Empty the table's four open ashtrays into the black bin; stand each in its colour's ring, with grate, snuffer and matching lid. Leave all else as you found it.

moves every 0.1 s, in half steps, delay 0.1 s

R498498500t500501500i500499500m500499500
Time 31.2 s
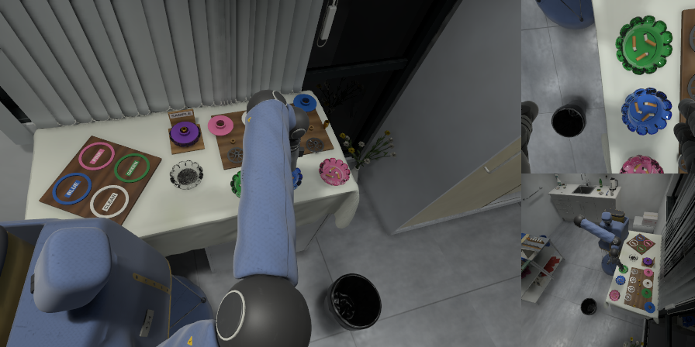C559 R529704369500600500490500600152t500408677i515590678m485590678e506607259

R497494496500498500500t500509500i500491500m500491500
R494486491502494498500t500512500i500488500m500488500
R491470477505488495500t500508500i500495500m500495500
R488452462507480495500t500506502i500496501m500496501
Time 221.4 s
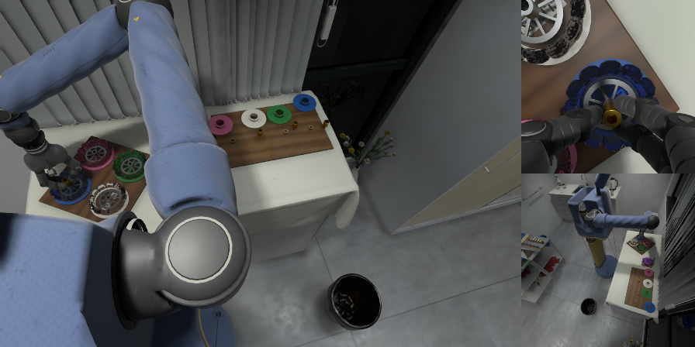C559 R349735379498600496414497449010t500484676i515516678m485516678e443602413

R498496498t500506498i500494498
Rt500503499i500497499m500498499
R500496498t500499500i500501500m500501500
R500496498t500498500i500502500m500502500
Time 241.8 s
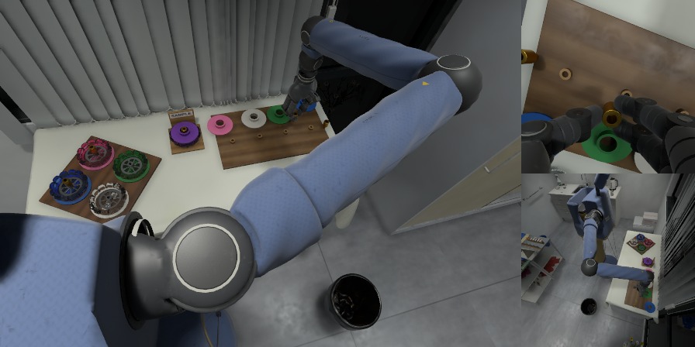C559 R548722453500600501415500448010t500483677i515516678m485516678e598598364

R390492440e484496520
R381496434e480502524
R378496432e475502529
R378498432e470500534
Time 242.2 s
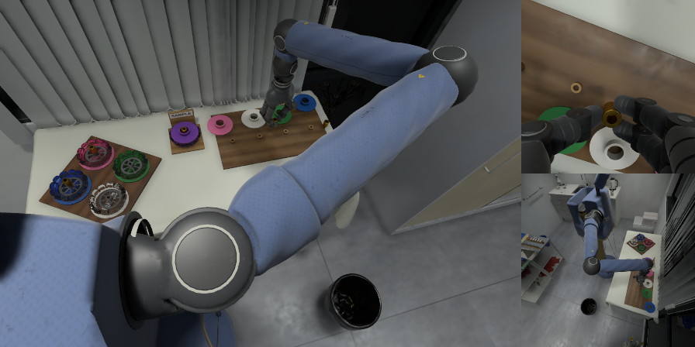C559 R524721441501600501415501448010t500484677i515516678m485516678e594597368

R377496433e465500540
R377496433e458500545
R377496433e454500548
R377498433e445500554
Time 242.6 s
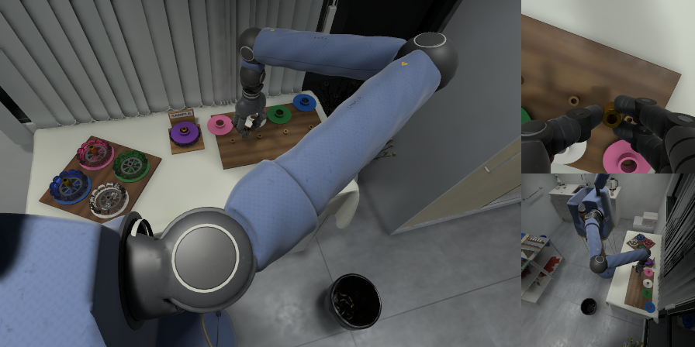C559 R499721427501600501415501448010t500484677i515516678m485516678e585596378

R377498433e438500557
R378496432e432500558
R378496432e424502560
R378496432e416502561
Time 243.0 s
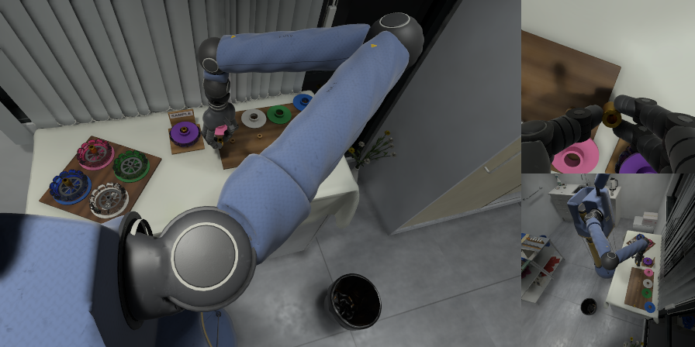C559 R473721414500600501415501448010t500484677i515516678m485516678e569595392

R378496432e404504562
R377496433e394504562
R377498433e387506559
R378496432e382506554
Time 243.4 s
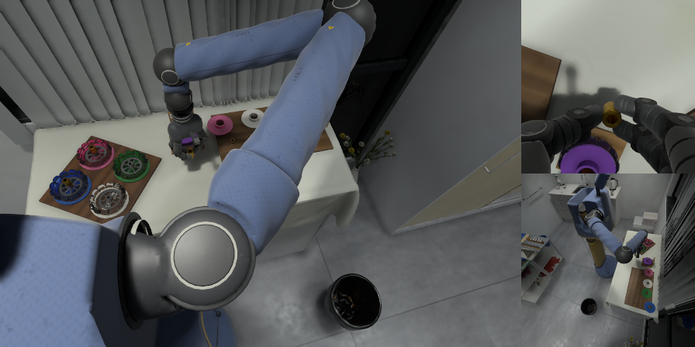C559 R448721400501600501414501448010t500484677i515516678m485516678e545595406

R378496432e377508549
R378496432e374510543
R378496432e369512536
R380496432e365510529
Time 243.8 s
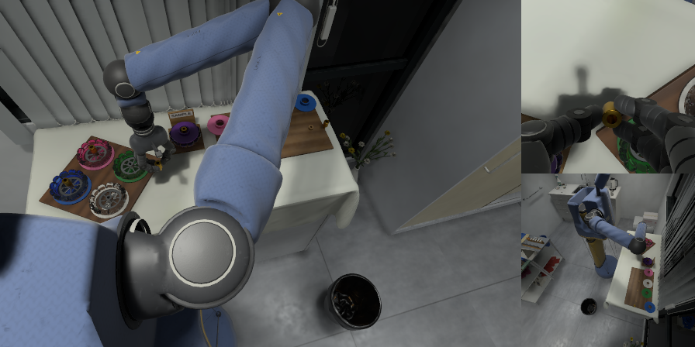C559 R422721387501600501415501448010t500484677i515516678m485516678e516596416

R378496432e362510521
R379496434e366512514
R387498437e364488503
R404498446e378462494
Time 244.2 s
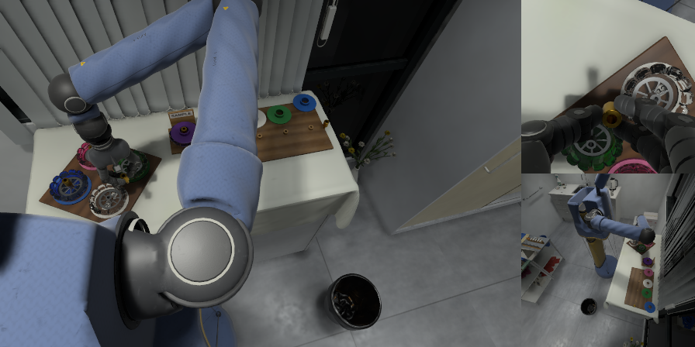C559 R397721374501600500414501448010t500484677i515516678m485516678e484596419

R426496458e411474491
R454496472e456496496
R477498486e484506499
R493498495
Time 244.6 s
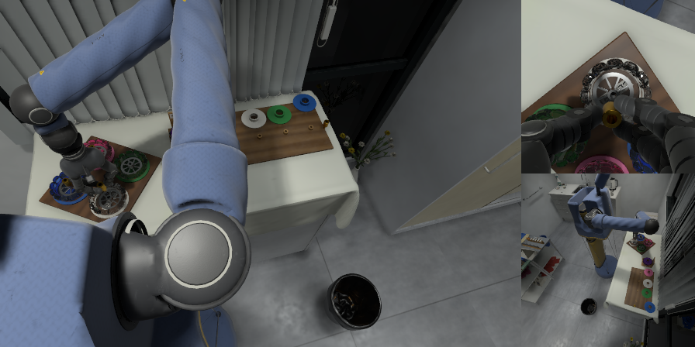C559 R386721368500600500414501448010t500484677i515516678m485516678e470592418

R497498496
hold
hold
hold
